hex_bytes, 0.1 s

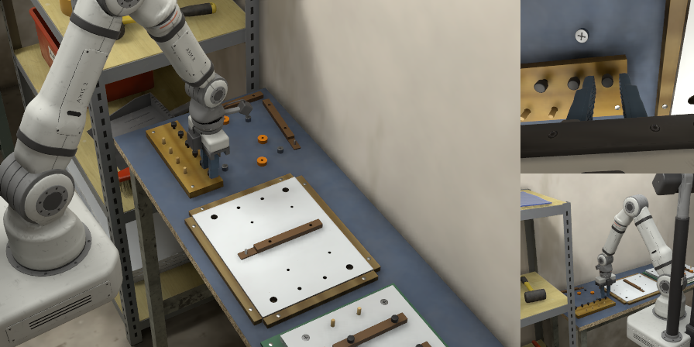R -110 1297 1448, 0 100 0, 48 0 -88, 27. Base. Camera 1344, 0 67 74, 100 0 0

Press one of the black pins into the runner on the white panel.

800800800800800800C20800800800
